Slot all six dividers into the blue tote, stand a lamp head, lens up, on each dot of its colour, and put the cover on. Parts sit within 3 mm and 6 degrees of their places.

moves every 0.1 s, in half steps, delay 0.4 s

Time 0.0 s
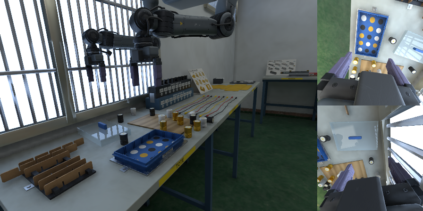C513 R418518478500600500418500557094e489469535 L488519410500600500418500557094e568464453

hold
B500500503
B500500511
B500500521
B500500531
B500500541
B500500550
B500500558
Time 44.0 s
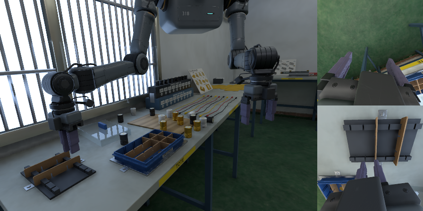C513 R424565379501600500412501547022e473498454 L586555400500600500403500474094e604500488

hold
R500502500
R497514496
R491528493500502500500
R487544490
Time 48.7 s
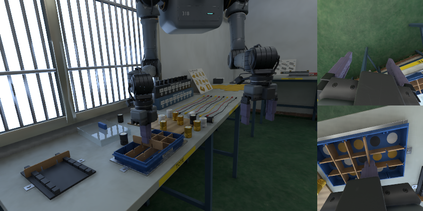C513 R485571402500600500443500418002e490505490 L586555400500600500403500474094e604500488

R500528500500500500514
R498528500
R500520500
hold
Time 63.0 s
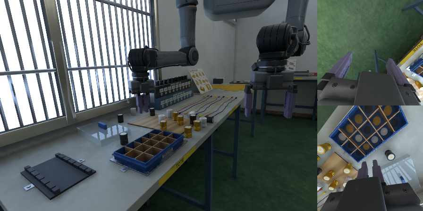C513 R481548427498600502410499457016e539493495 L579543376500600500403500526094e639488444

R471512607517494510500
R471512607517494510500
R471514607517492510500
R472514605517492510500
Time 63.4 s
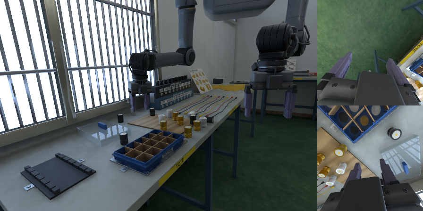C513 R475551449490599514412498453054e537492510 L579543376500600500403500526094e639488444

R472512605517494510500
R472512606517494510500
R472512606517494510500
R472512605515494509500
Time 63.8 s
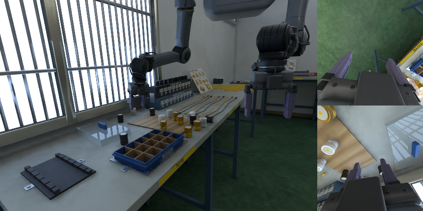C513 R468554473482595525415497448054e533487527 L579543376500600500403500526094e639488444

R472512605515494509500
R472510606517494510500
R472510605517494510500
R473510602517494510500
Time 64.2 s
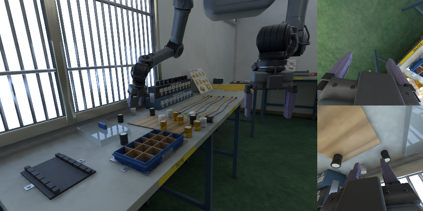C513 R461557497472589537418498443054e524476544 L579543376500600500403500526094e639488444

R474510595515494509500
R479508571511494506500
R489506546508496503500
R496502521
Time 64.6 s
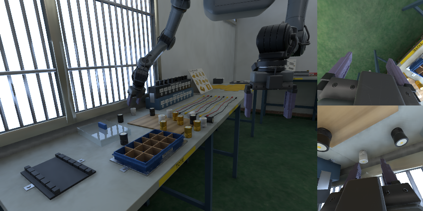C513 R454559520464581546421499439054e513462557 L579543376500600500403500526094e639488444

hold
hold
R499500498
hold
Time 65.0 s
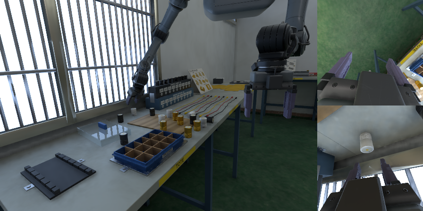C513 R449561536457575551423500436054e504453560 L579543376500600500403500526094e639488444

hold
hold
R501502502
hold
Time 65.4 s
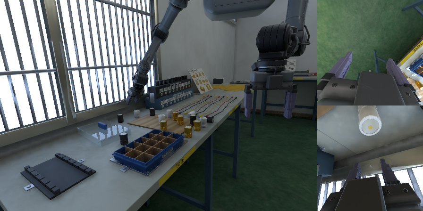C513 R449561537457575551423500436054e504452560 L579543376500600500403500526094e639488444

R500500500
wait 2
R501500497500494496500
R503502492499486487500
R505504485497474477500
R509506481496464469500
